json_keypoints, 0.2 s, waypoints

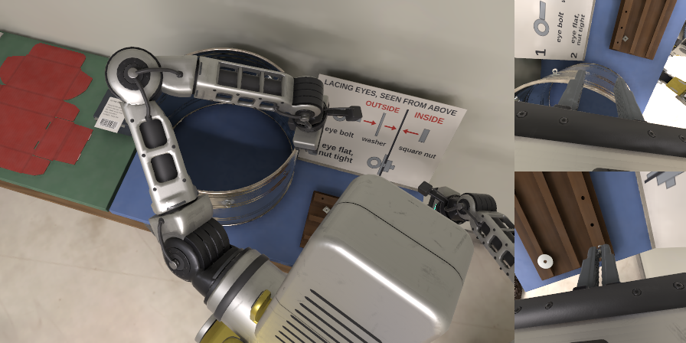R 522 -83 113, 4 33 -94, 95 29 14, 6. L 411 211 337, 24 -10 -97, -90 -39 -18, 42. Base. Camera -7 46 1117, 32 25 -91, 64 -77 1
{"right": {"points": [517.8, -122.1, 225.8, 509.7, -86.5, 110.8, 534.4, -78.9, 114.3]}, "left": {"points": [382.6, 223.6, 452.6, 383.0, 198.9, 331.1, 439.1, 223.5, 342.2]}, "base": [0.0, 0.0, 0.000]}

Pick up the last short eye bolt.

{"right": {"points": [491.8, -156.1, 232.7, 489.0, -90.7, 131.6, 508.2, -86.8, 135.5]}, "left": {"points": [384.9, 195.1, 435.7, 383.3, 172.2, 313.9, 440.0, 195.5, 324.7]}, "base": [-0.1, 0.0, 0.000]}
